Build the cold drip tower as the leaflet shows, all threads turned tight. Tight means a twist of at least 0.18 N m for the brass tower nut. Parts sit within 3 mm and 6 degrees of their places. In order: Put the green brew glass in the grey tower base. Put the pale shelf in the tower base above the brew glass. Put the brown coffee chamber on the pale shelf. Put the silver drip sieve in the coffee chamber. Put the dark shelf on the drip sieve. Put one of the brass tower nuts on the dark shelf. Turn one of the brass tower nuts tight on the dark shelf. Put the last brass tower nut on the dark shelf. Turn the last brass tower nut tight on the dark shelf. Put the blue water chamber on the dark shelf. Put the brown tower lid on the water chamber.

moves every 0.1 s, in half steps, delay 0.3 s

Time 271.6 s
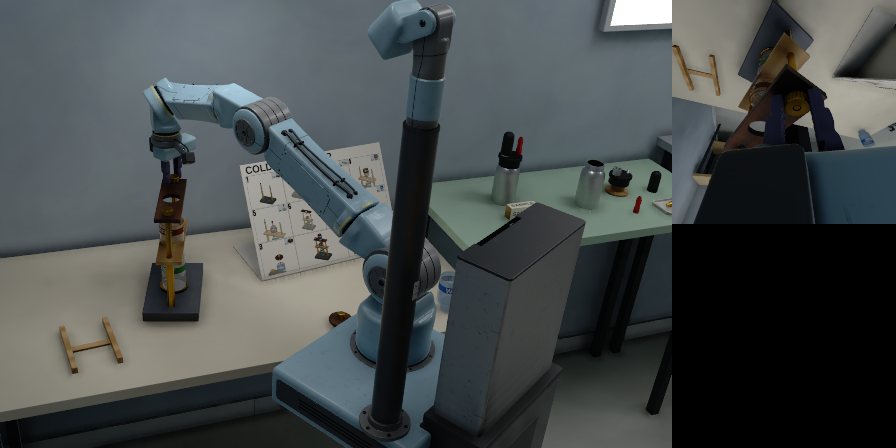C529 R410715683500600500564500577024e470654628

R492502493498538500500
R492502493498538500500
R492502491498538500500
R492502491500538500500
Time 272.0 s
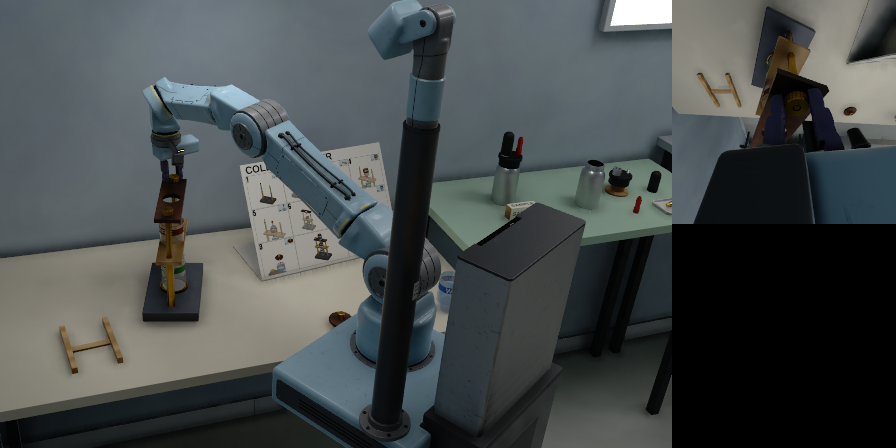C529 R410715684500600501580500560024e469655628

R492502493498536500500
R492502493498536500500
R494502493498538500500
R494502491498538500500
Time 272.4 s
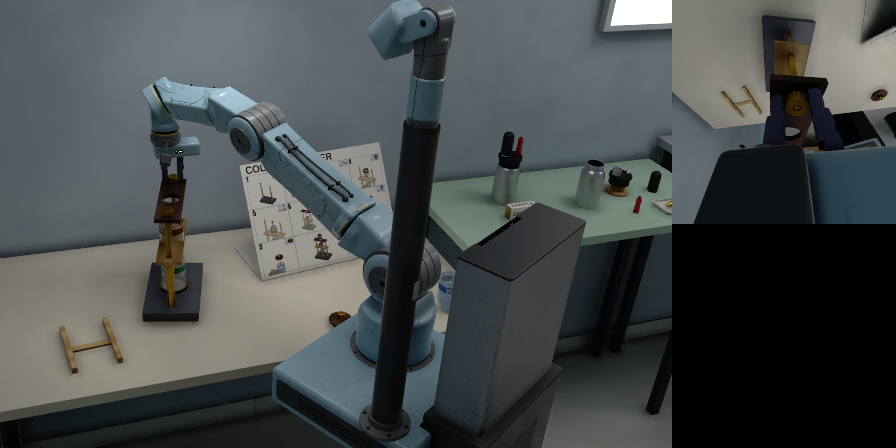C529 R410715685500600501595500532024e468657628

R494502493498538500500
R492504493498536500500
R494502493498536500500
R494502493498538502500
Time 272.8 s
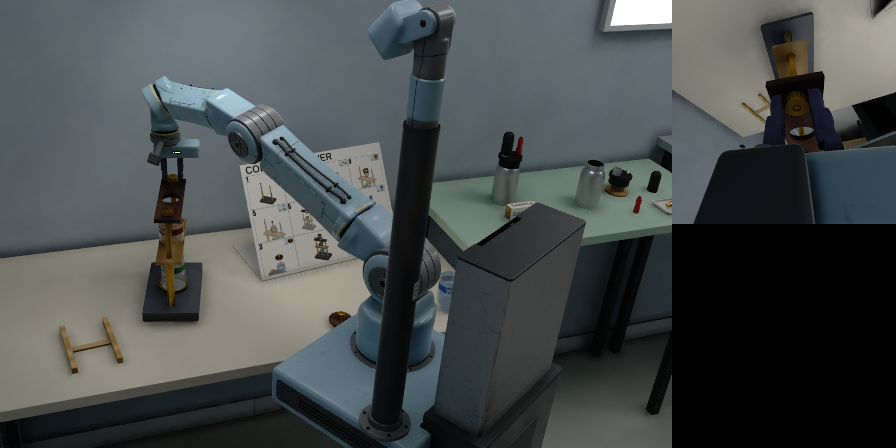C529 R410715686500600501600500509024e467658628

R494502493498538502500
R494502493498536500500
R494502493498536500500
R496502493498536502500
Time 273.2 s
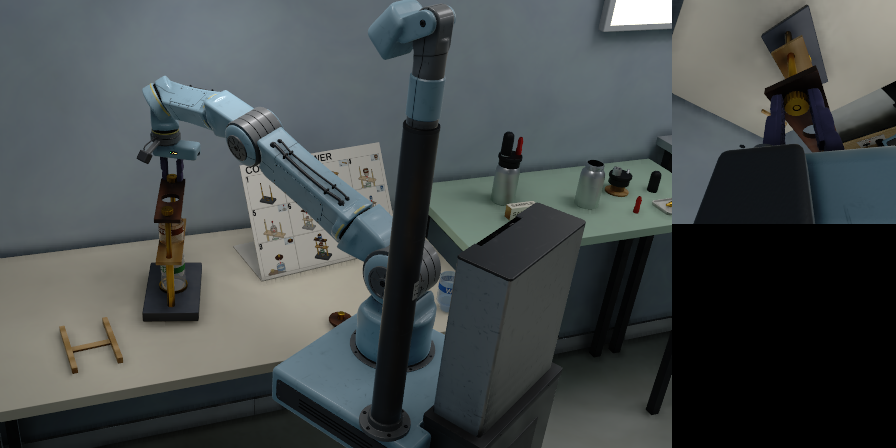C529 R410715687500600501597500478024e467660628

R499502494498552502500
R499502496498582502500
R502504498498602502500
R503502495500608502500
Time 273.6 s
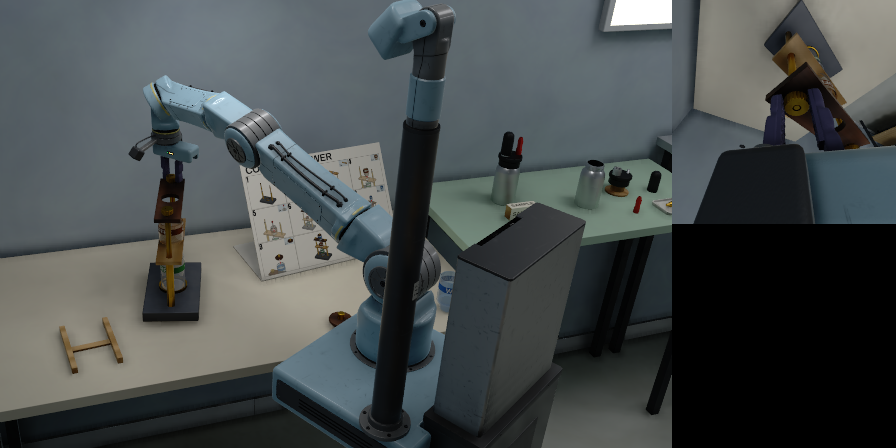C529 R410715687500600501590500456024e466660628

R505502495500608502500
R505500493500608502500
R505500493500608502500
R506498489502608502500
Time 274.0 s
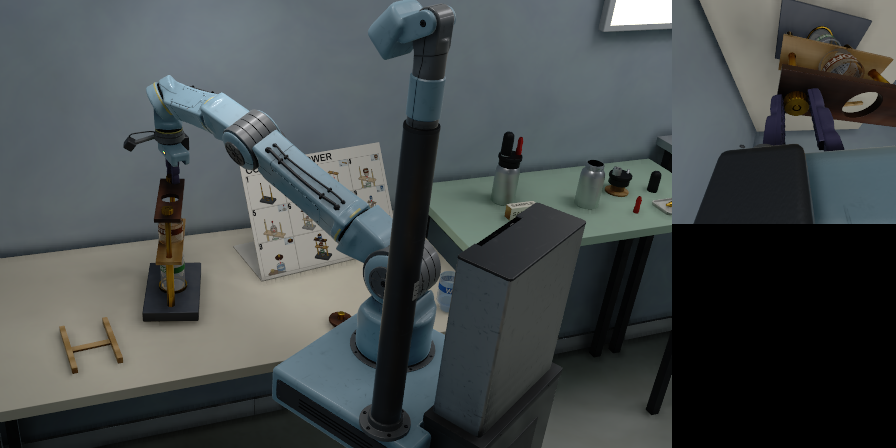C529 R412715689500600501531500405024e465660627

R506498489502608502500
R504498489502608502500
R504498489502604502500
R502498489502586502500
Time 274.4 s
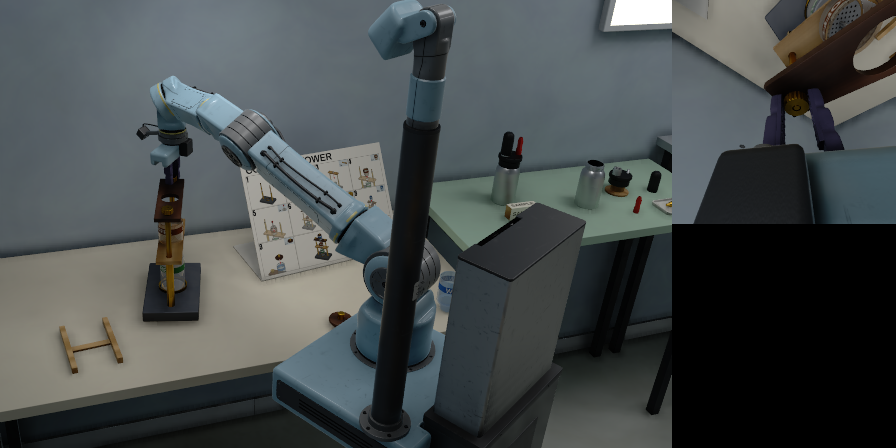C529 R414715688500600500461500408024e464659624

R500500500500492500500
hold
hold
hold
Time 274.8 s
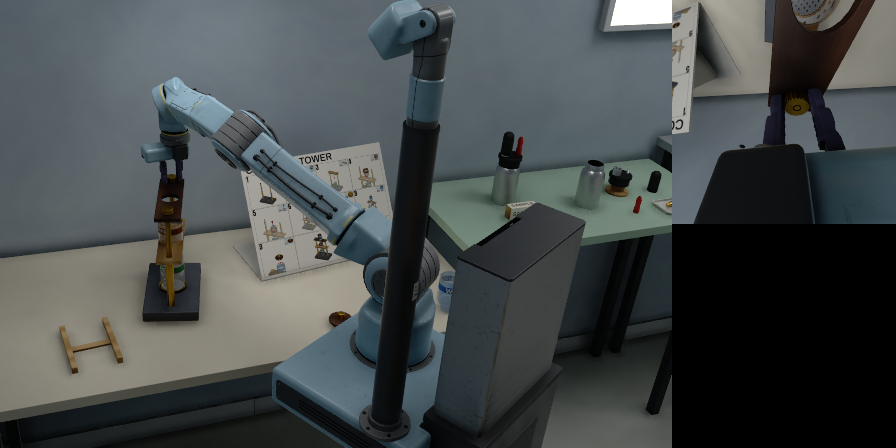C529 R415716686500600500410500457025e461658620

hold
R498500502500498500510
hold
hold
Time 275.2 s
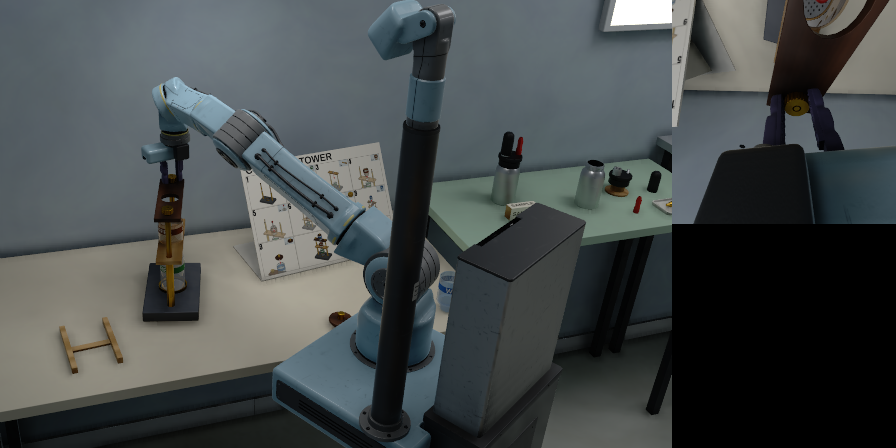C529 R415716687500600500417500444024e462658621

hold
R498500502500498500500
R501498504500486500500
R502496508502468500500
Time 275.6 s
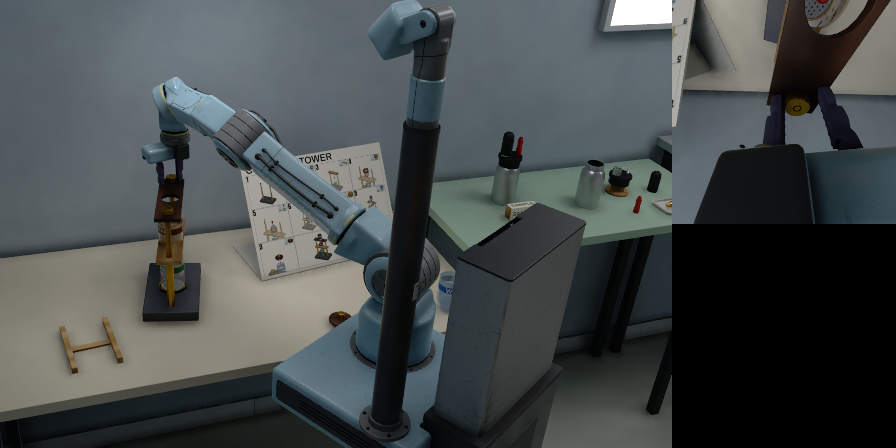C529 R415716687500600499418500443034e462658621

R498496511502446500500
R493500508500428500500
R491502506498420498500
R491500504500420498500
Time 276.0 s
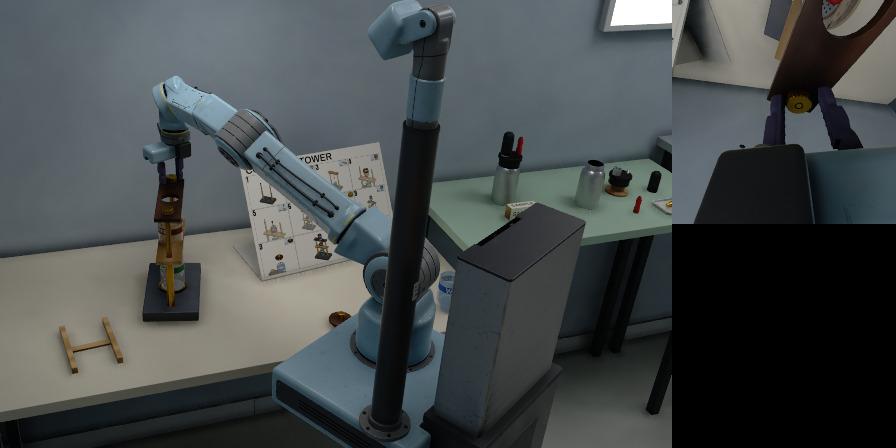C529 R415715688500600500429500430034e463658622

R490500500500432500500
R493498495498450500466
R495500495498472500500
hold
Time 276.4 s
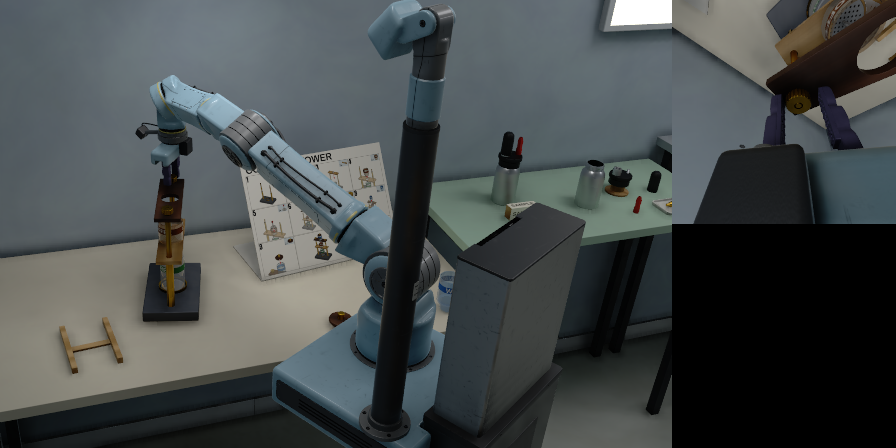C529 R413715689500600501485501401034e465660626

R497500497500498500500
hold
hold
R497500497
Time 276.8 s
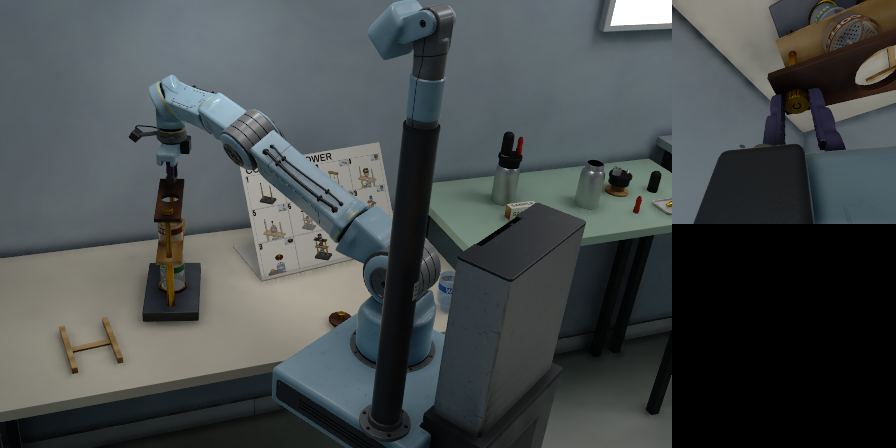C529 R413715689500600500498500400024e465660626

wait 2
R499500496500518500500
R501500496500538500500
R505500495500558500500
R507500492500570502500
R507500492500564502500
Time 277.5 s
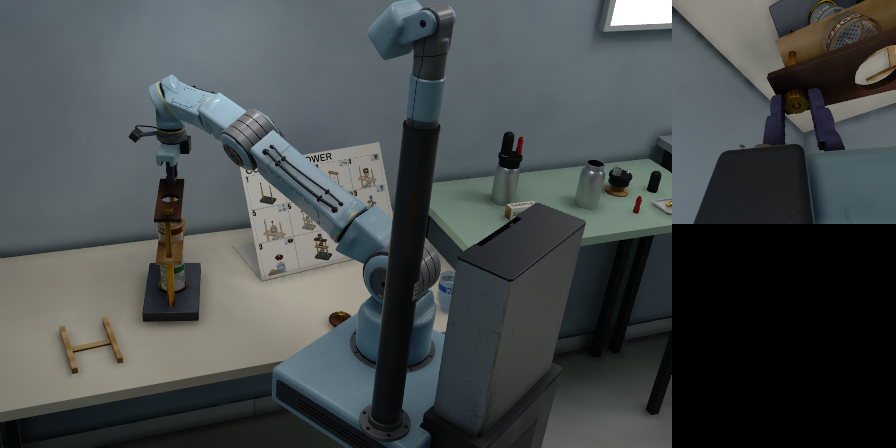C529 R413715689500600500491500400025e465660626

R503500495500550500500
R501500496500528500500
R500500498
hold
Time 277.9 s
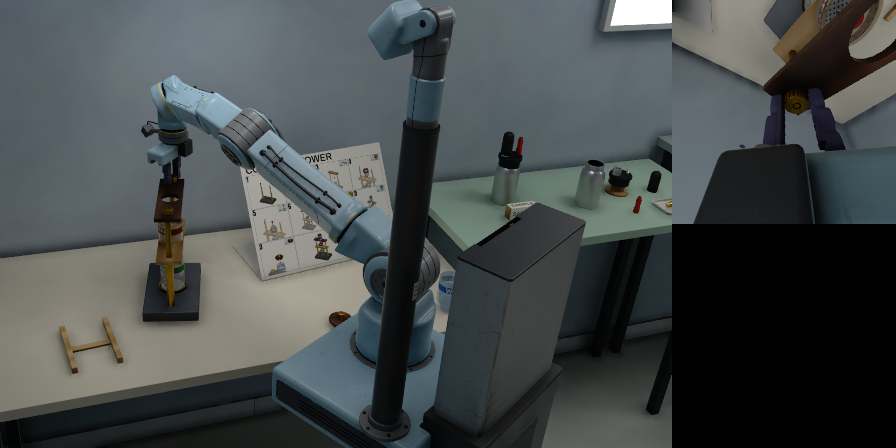C529 R414715688500600500453500412024e464659624

R500500498500504500500
hold
R500500498500504500517
hold
R500500498500502500500
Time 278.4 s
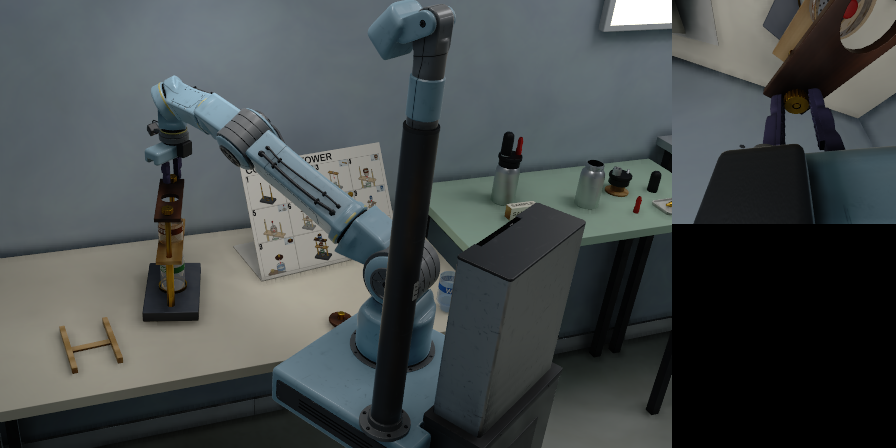C529 R414715688500600500443500418024e463659623

hold
hold
R503498503
R506496507
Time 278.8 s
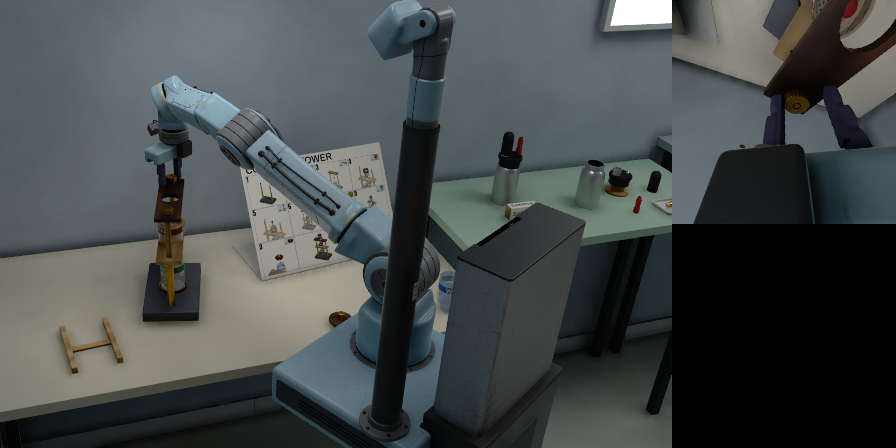C529 R414715688500600500443500418041e463659623

hold
hold
hold
R500488500
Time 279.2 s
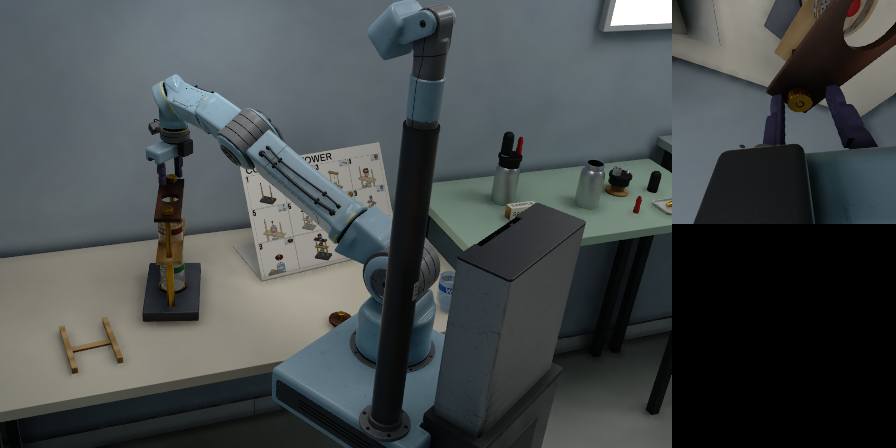C529 R415715689500600500442500418041e464659624

R502476502
R508470500500498500500
R520474500500496500530
R544486497500492500500
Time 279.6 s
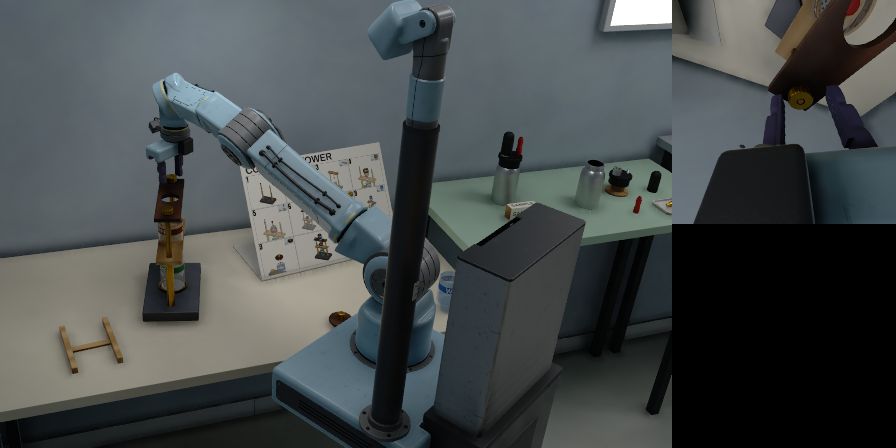C529 R415712689500600500442500418041e464658624

R571496495500490500500
R591506493500488500500
R601514493500488500500
R605522492500488498500
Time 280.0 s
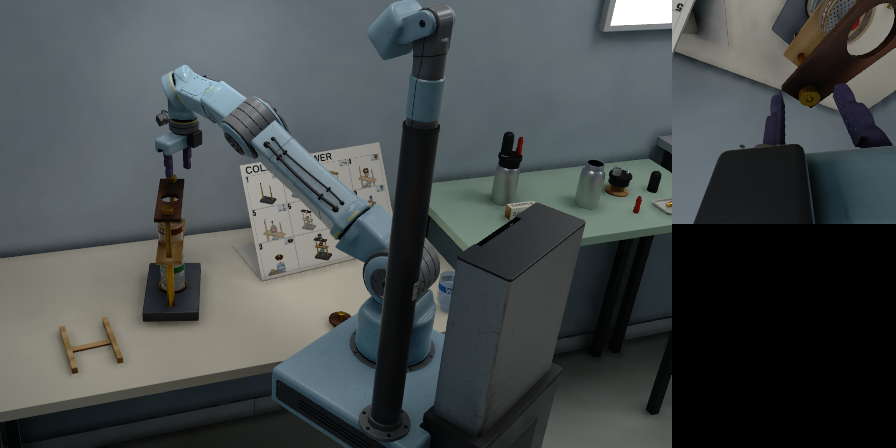C529 R424709689500600500447500415061e467648620

R605524492498488498500
R607526491498488498500
R607526491500488500500
R605528492500490500500
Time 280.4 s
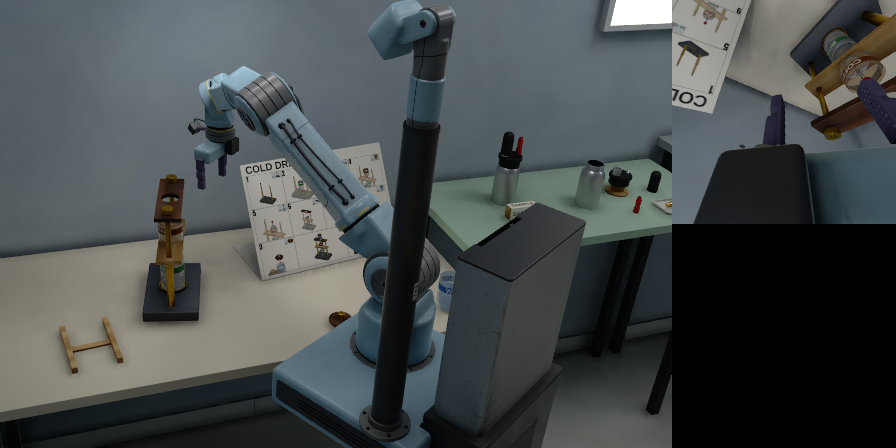C529 R444712687500600501454501411071e473637616

R605530492500490498500
R603528492500488498500
R605528492498488500500
R605528492498490500500
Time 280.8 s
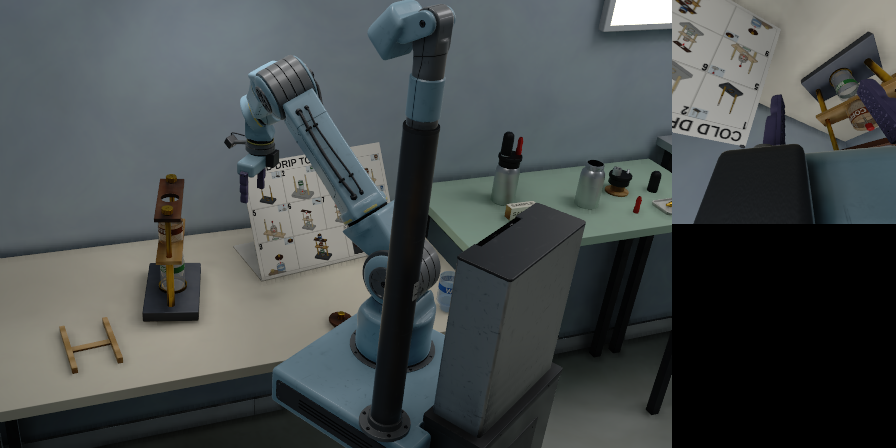C529 R467718686500600501462500407071e482628616

R603528494500490500500
R601528493500488500500
R605526492500488498500
R605528492498490498500
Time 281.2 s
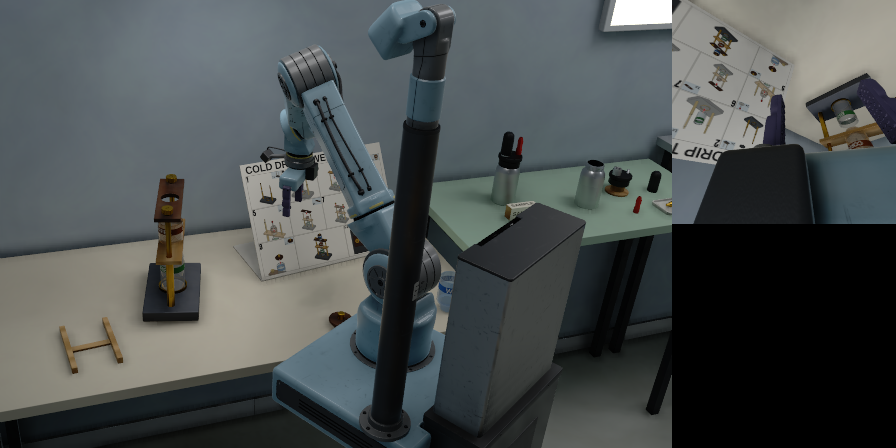C529 R493726684500600500472500404071e494622621

R601528493498490500500
R603528492500490500500
R602528490500488500500
R602528490500488500500
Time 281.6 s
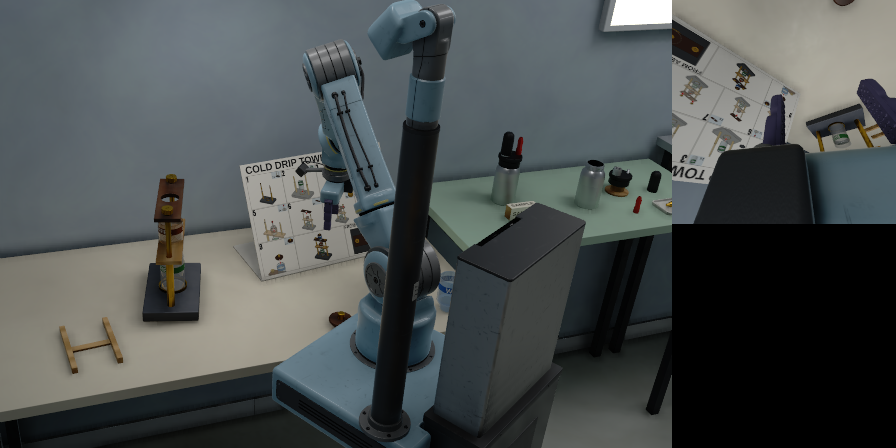C529 R516732682500600500480500402071e506621628

R605528492500490500500
R605528492500490500500
R605530492498488500500
R603532492498488500500
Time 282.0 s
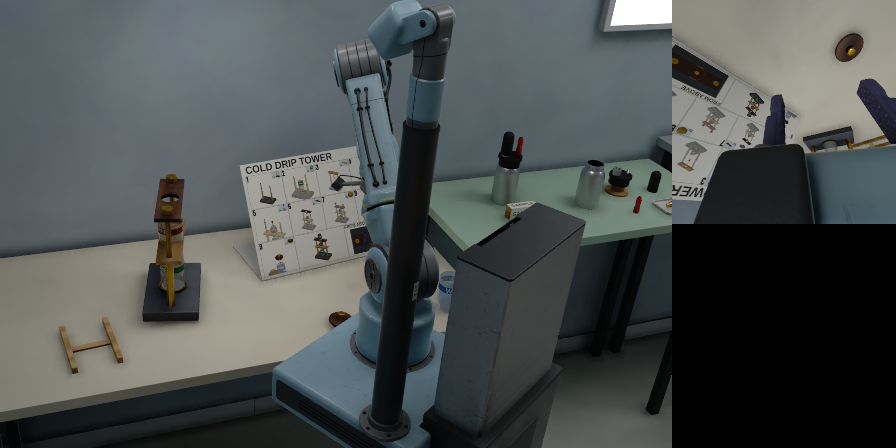C529 R539738681500600501489500401071e521622635

R601530493500488500500
R601532493500488498500
R595536494500490500500
R582536493500490500500
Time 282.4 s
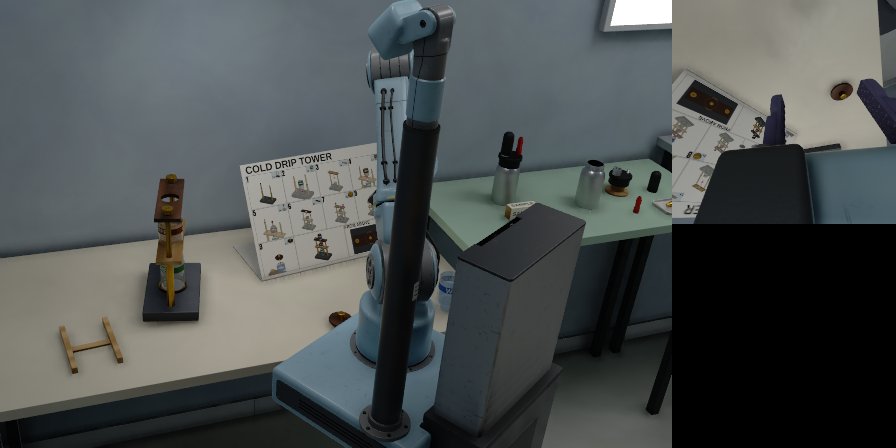C529 R559744680500600500497500400071e534625640

R570534493500490500500
R544530497500492500500
R526526498
R512516499500498500500
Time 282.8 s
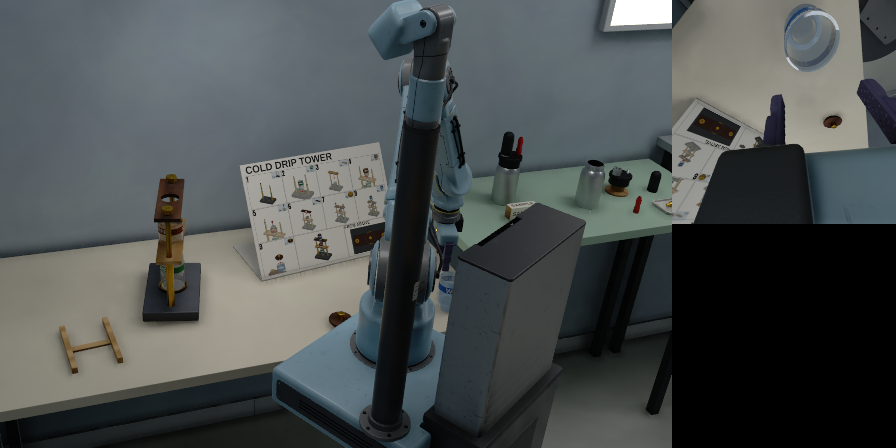C529 R580753678500600500506500400071e554632646

R504508499
hold
hold
R500500500
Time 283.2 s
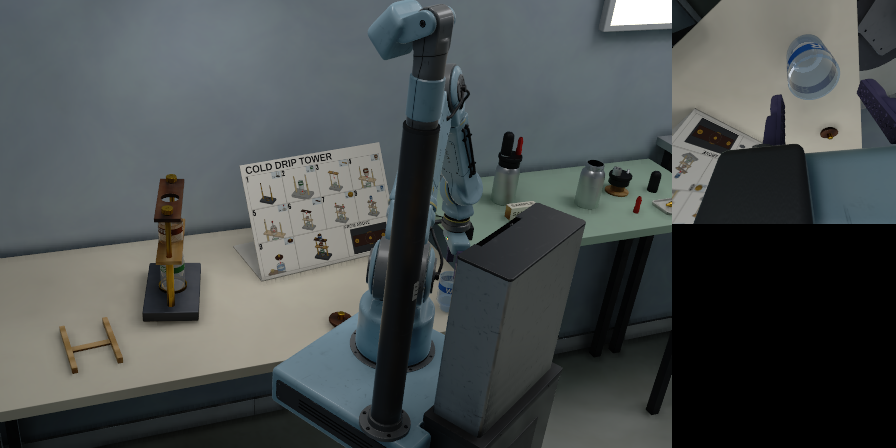C529 R584757678500600500509500400071e558635647

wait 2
R500508502
R500518502502500498500
R500530502
R500538500
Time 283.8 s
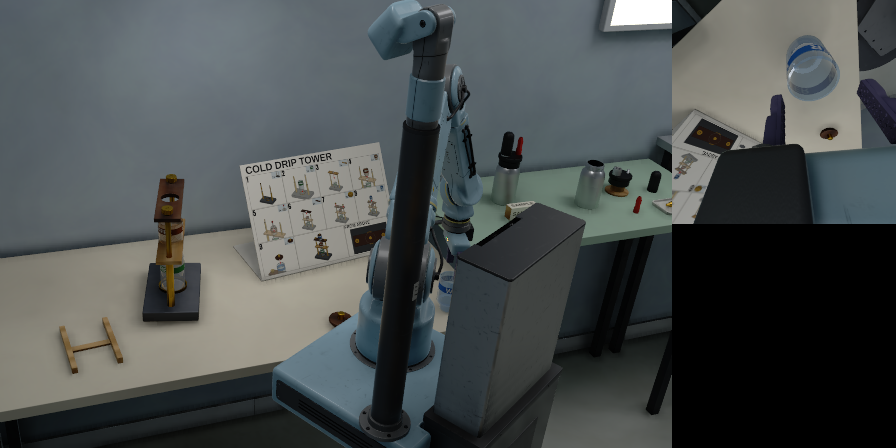C529 R584757678500600500508500400071e559635648

R500540498
R501534494
R500524492
R501514494
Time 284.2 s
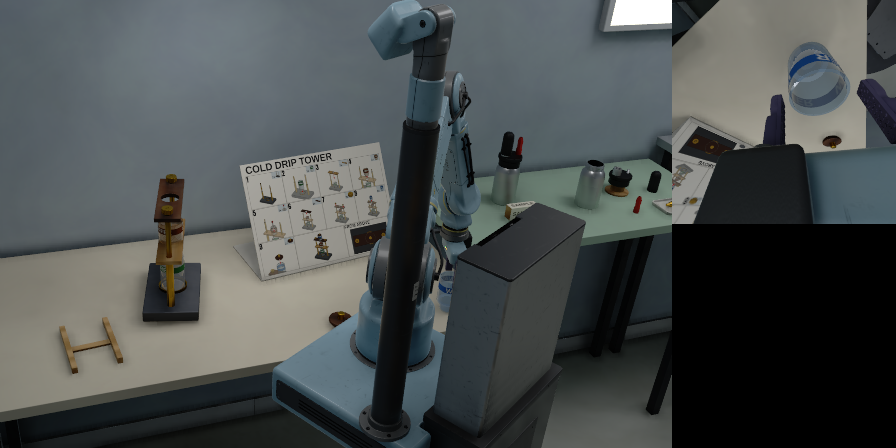C529 R584765678501600500508500400071e561641651

R500508498
hold
R500500500
R500498500500500500460
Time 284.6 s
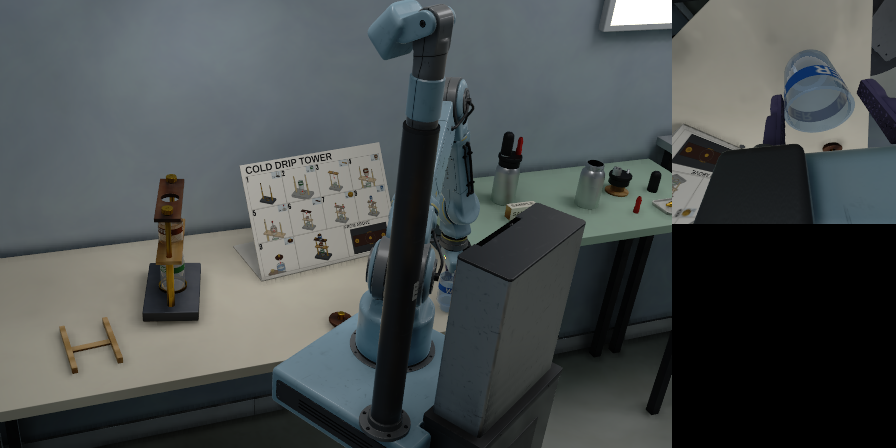C529 R584769677501600501508500400071e563643652

R500498500500500500460
R500500500500500500460
R500500500500500500460
R500500500500500500490
R500500500500500500490
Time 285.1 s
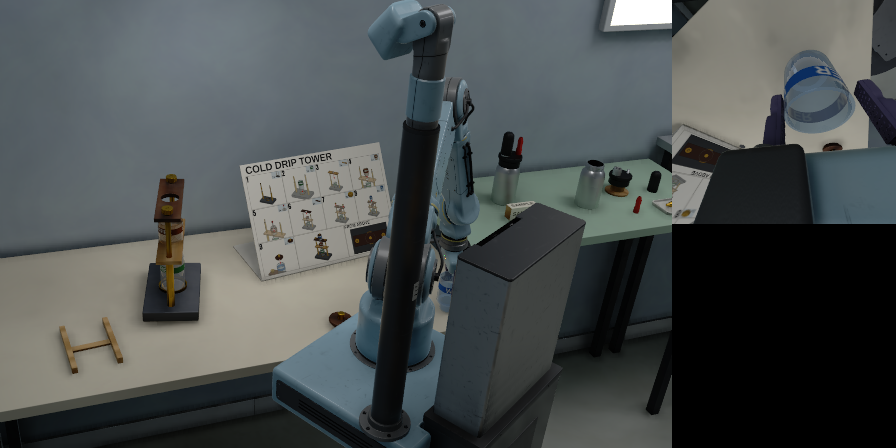C529 R584769677501600501508500400064e563643652

R500500500500500500490
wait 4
R500488500
R498474498
R481460498
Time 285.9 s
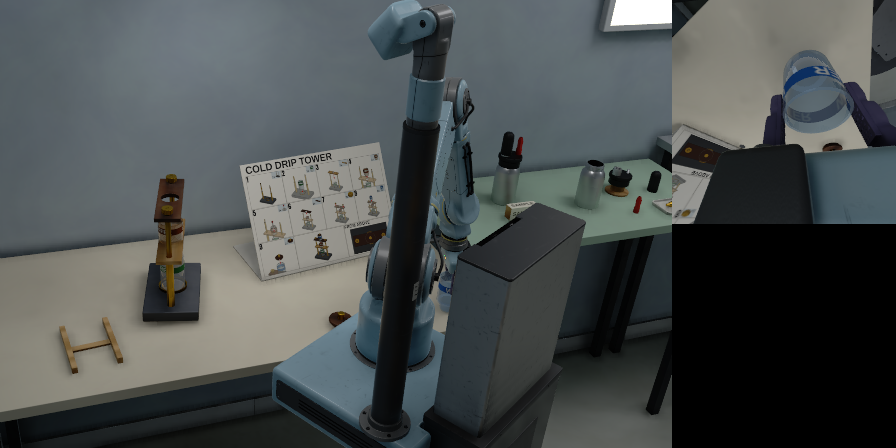C529 R584769677501600500508500400057e563643652

R459450501
R434446500
R416444500
R403444498e421452468
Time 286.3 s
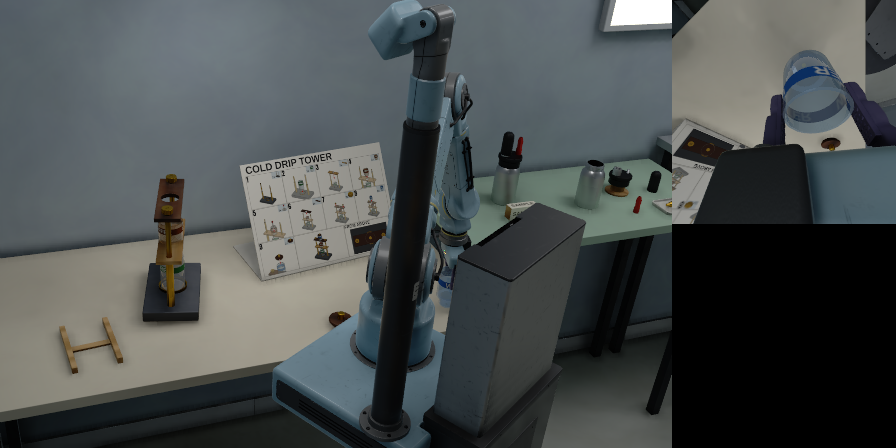C529 R581762677501600501508501400057e557636649

R402446499
R402450499
R400452499
R400454499500498500500
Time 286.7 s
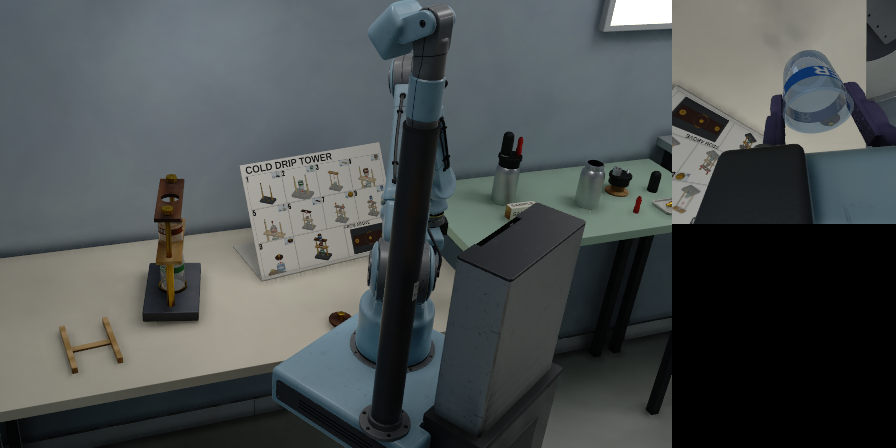C529 R562750676501600501508501400057e540626642

R400454499
R400454499
R400454499
R400456499
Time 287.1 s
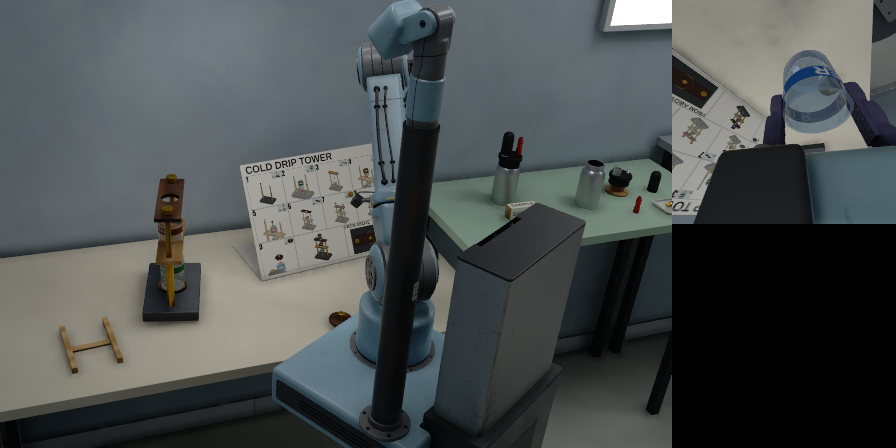C529 R543741676501600500509500400057e527621635

R400456499
R402454499
R400454499
R400454499
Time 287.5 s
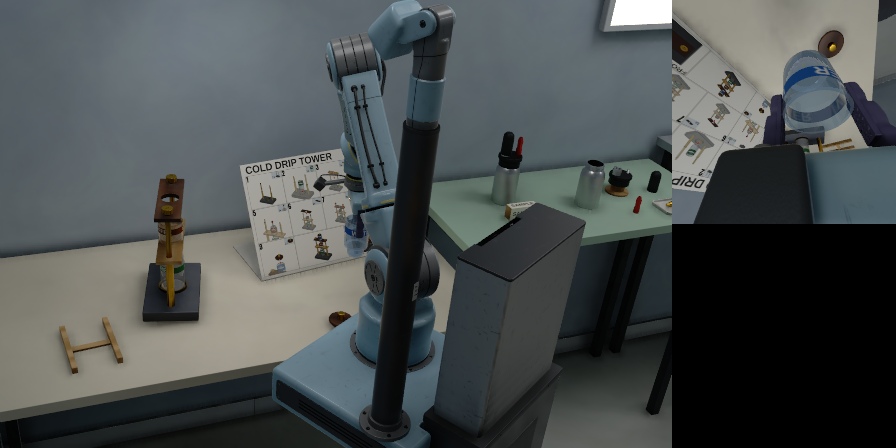C529 R518729675501600500509500400057e509616622

R402454499
R399454497
R399456497
R400456499
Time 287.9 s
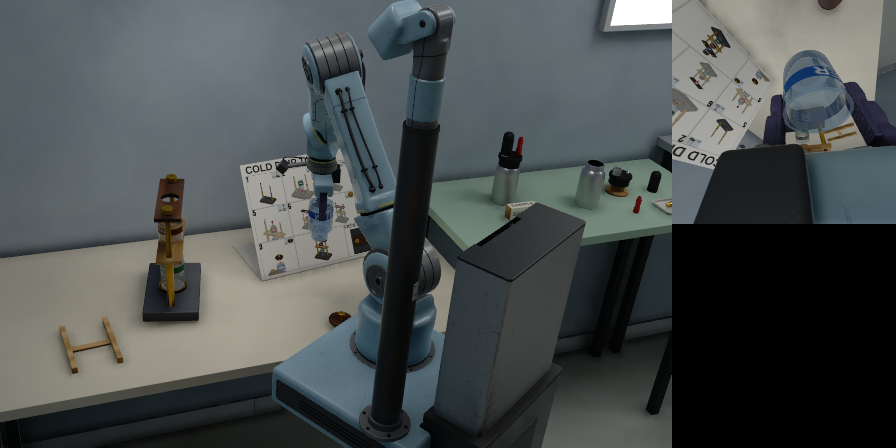C529 R496719674501600500509500400057e500614613

R398454500
R400454499
R402456499
R400456499
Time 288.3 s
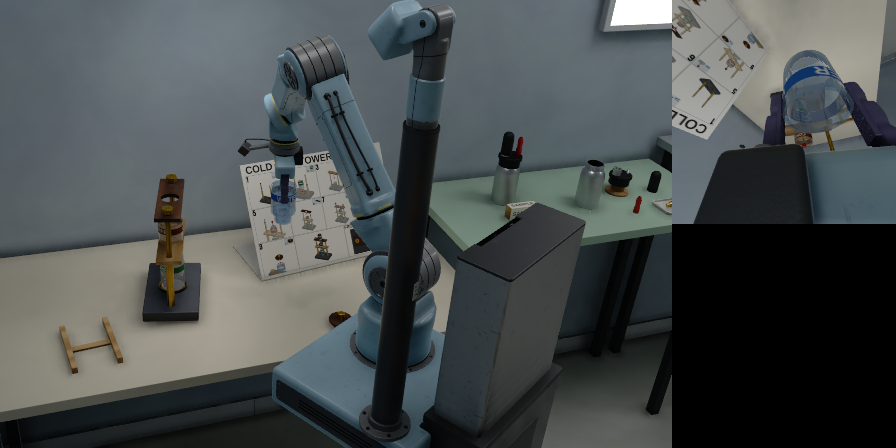C529 R476710674501600500509500400057e494615608

R397456498
R397460498
R398462500
R396468500502498502500
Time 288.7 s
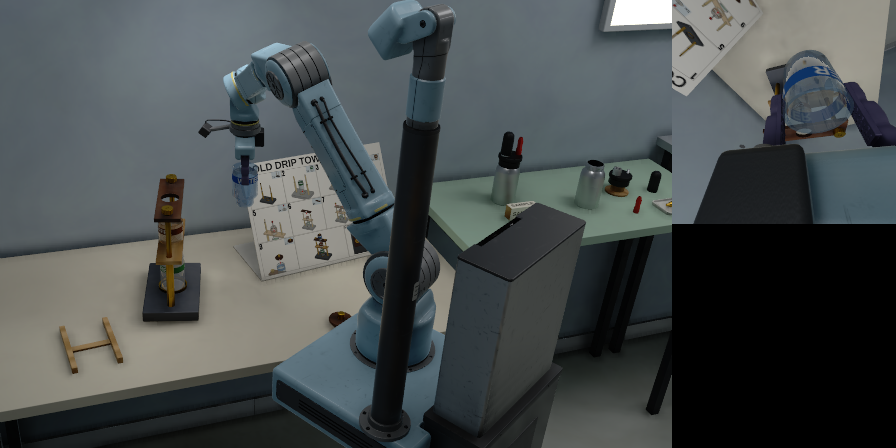C529 R451699673501600500509500400057e484620605

R399478497
R409494497
R428512499500500500500
R453524500
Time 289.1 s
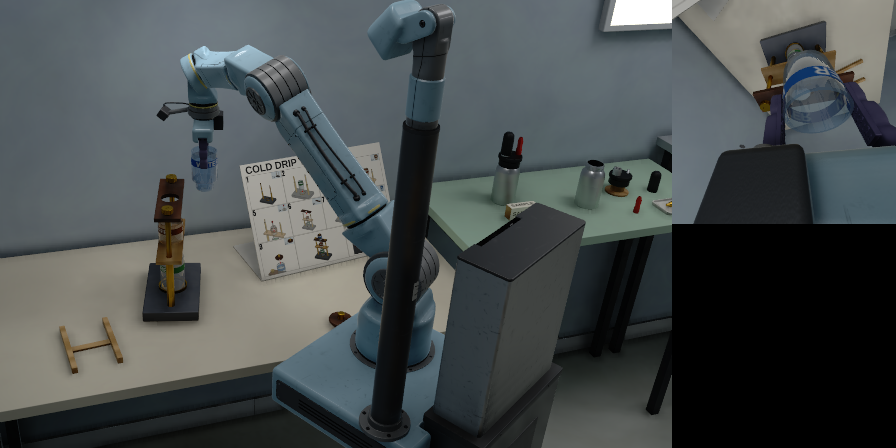C529 R431692673501600500510500400057e477627607

R478528501
R492518500
R498508500
hold
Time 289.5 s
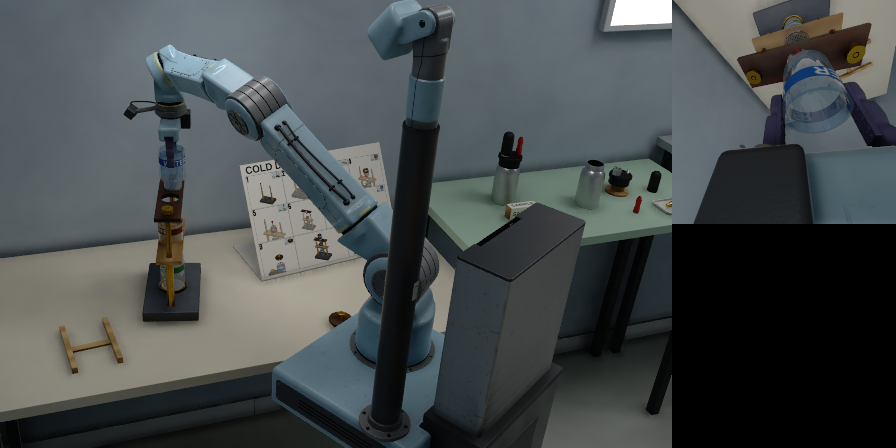C529 R415694672501600500510500400057e468639611

hold
hold
hold
hold
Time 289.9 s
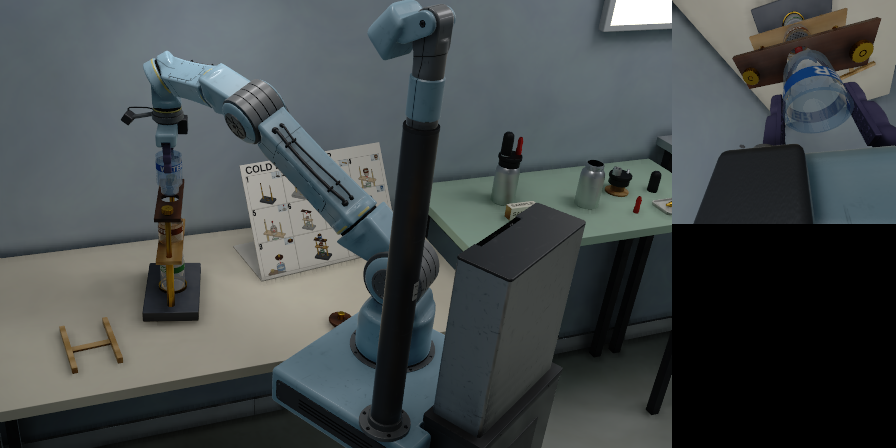C529 R414696672500600500510500401057e468639611

R500502500
R500504500
R498508502
R498510502
R499510504500500498500
R498508502
R500510502
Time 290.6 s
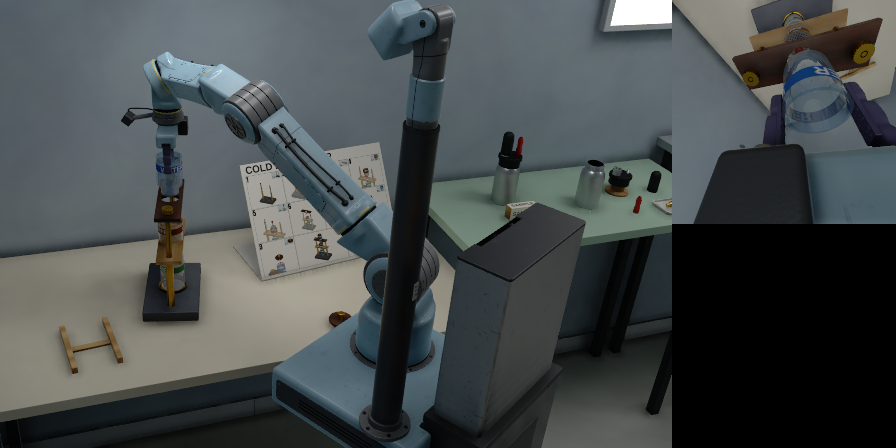C529 R414697672501600500510500401057e468639611

R500510500
R500510500
R500510500
R500510498
